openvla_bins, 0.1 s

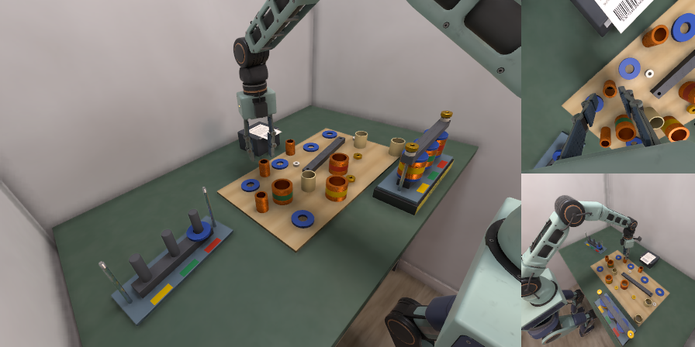R 2 -68 759, 9 82 57, 96 -23 18, 49. Base. Camera 1276, -9 -82 -57

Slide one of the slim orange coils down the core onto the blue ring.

130 130 130 128 128 128 90 128 128 128
